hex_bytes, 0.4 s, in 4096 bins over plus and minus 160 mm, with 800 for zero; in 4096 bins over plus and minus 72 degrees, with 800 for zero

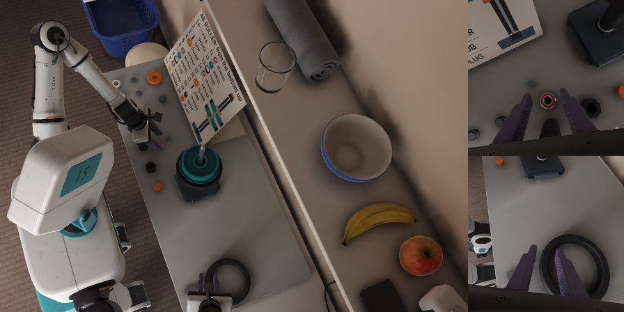R 106 1500 213, 2 79 61, 100 0 -2, 35. L -85 1518 701, 37 93 3, 8 0 -100, 53. Base. Camera 1586, 12 91 39, 99 -13 0

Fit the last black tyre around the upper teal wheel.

7DB80583C800800800BA3800800800800800800966800800800
